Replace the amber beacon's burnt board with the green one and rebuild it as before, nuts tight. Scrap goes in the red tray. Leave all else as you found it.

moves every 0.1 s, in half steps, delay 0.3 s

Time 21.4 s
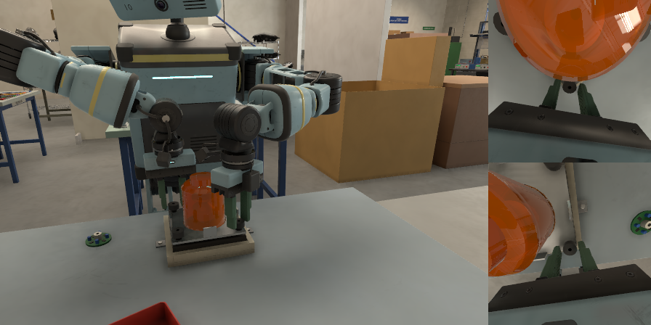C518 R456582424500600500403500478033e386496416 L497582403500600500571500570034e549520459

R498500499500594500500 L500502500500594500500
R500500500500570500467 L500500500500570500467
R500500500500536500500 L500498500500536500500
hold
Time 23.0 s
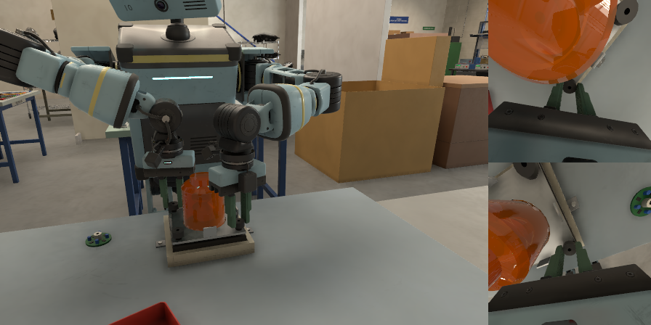C518 R456581424500600500400500493023e386496416 L497582403500600500581500559024e549519459

R502500501501384498500 L500500500500386500500
R502500501501386498500e496506499 L500500500500386500500
R502500501501386498500 L500500500500386500500
R502500501501386498500e496504499 L500500500499386502500e500498500
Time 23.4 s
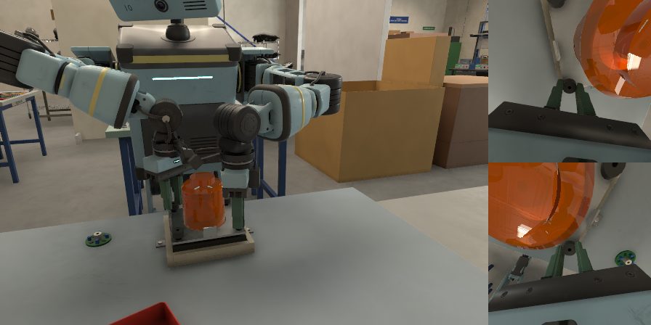C518 R456581424499600500449500414023e386497415 L497582403500600500498500600024e549520459

R502500501501384498500 L500500500499384502500
R502500501501384498500e500504500 L500500500502384501500
R502500501501386498500 L500500500502386501500
R501500503501386498500 L500500500499386502500
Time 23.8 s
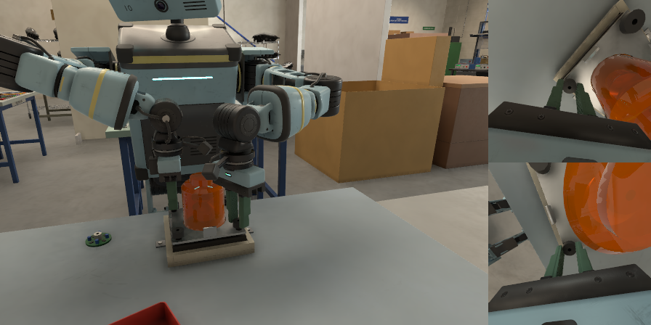C518 R456581424499600500531500405023e385498415 L497582403500600500424500565024e549521459

R501500503501386498500e498508499 L500500500499386502500
R501500503501384498500 L500498500499384502500
R501500503501386498500e494502500 L500498500501386503500
R499500502501386498500 L500498500501384503500
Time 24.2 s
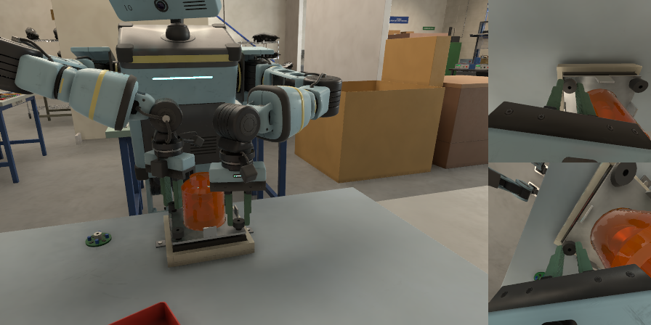C518 R456581424499600500592500461023e385500415 L497582403501600500401500485024e549522459

R499500502501386498500e494504500 L500498500499386502500
R499500502503384499500 L500498500500384500500
R499500502503390499500e498502499 L500498500500390500500
R499500502501406498500 L500498500500406500500
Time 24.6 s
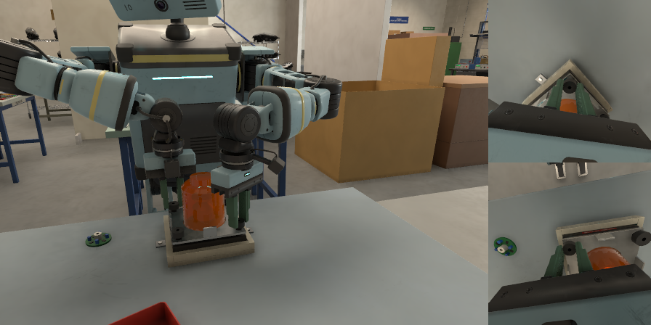C518 R456581424499600499590501544023e385500415 L497582403500600500446501416024e548523460

R499500502500426500500 L500498500500426500500
R499500502500460500500 L500498500500460500500
hold
hold
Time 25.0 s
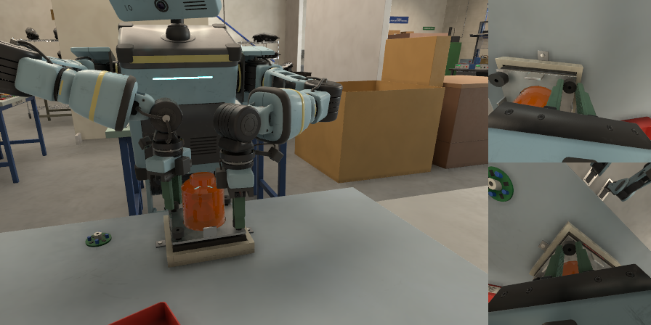C518 R456581424500600499532501595023e384501415 L497581403500600500523500403024e548525460

R500500500502500501510 L500498500500500500510
L500498500500500500509
hold
R500500500
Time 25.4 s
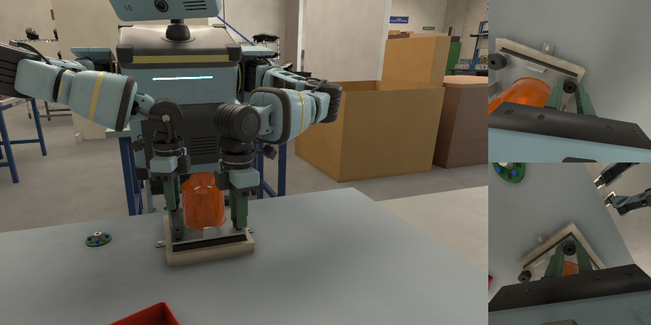C518 R456581424500600499514501599023e384502415 L497581403500600500540500408024e548525460

R500500500500502500500 L500502500500502500500
R500500500500524500500 L500502500500522500500
R500500500500554500500e502496501 L500502500500554500500
R500500500500582500500 L500500500500582500500
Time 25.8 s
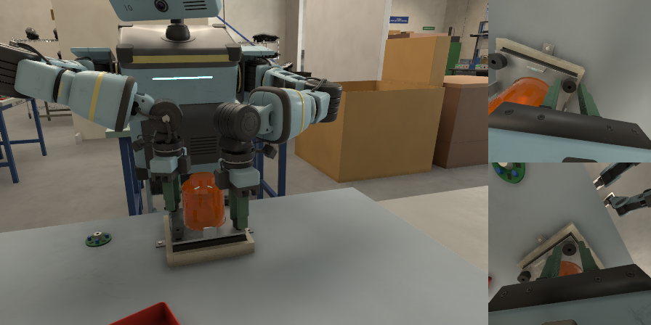C518 R456581425499600500514500599033e384502415 L497581403500600500540500408033e548525460

R500498500500602500500e504494501 L500500500498602499500
R500500500500612500500 L500500500498612499500
R500500500499614502500e502494501 L500498500500614500500
R500500500499614502500 L500500500500614500500
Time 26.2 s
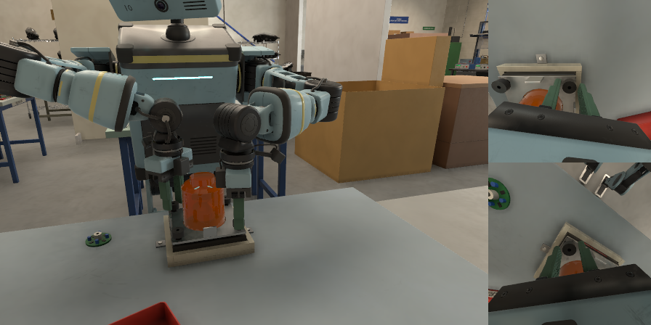C518 R456581425500600500556500583033e384501415 L497581403500600500495500400033e548524460

R500500500500614500500e504496501 L500500500500614500500
R500502500500616500500 L499502502500616500500
R498500499500616500500e504494501 L500498500498616499500
R500500500500616500500 L500500500498616499500
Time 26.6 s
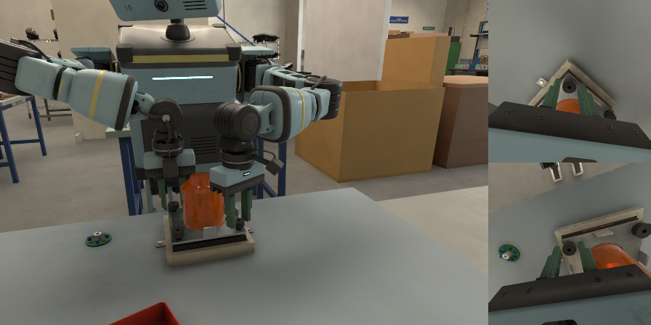C518 R456581424500600500599500512033e384500415 L497581403500600500422500438033e549523460

R500498500500614500500e504492501 L500500500500614500500
R500500500502614501500 L500500500500614500500
R500500500502614501500e504492501 L500500500500614500500
R500500500502614501500 L500500500500614500500
